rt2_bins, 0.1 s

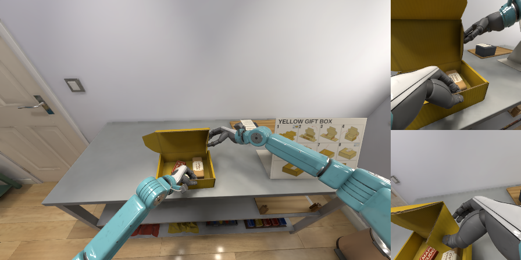R 569 -93 171, -5 85 -53, 99 -4 -16, 46, tips 16 15 125, 21 76 125, 4 76 125. L 425 -17 69, 1 -63 -78, -100 0 -2, 0, tips 15 -41 124, 20 -52 125, 3 -52 124. Base. Camera 128 -4 602, 77 -4 -63, -5 -100 0

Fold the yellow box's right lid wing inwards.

0 129 135 128 128 128 129 162 128 128 128 128 128 128 128 128 128 128 128 128 128 128 128 254 128 128 128 128 128 128 128 128 128 128 128 128
